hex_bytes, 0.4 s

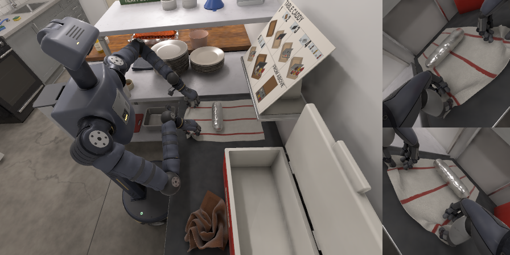R -78 834 625, 1 100 1, 95 -2 32, 26, tips 16 30 123, 21 69 125, 4 74 125, -12 74 122, -28 76 110. L -72 834 846, 1 100 -1, -96 2 29, 19, tips 16 -33 123, 21 -65 124, 4 -69 125, -12 -63 121, -28 -65 109. Base. Camera 848, -7 78 62, 100 9 0

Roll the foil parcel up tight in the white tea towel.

7FF80E7E58008008007A97F77B27FD80080080080180E7FD80080080080080080080A7F17E180D804803BD87FE80C8038008008007FF80D80A80080D80080080F800800800800
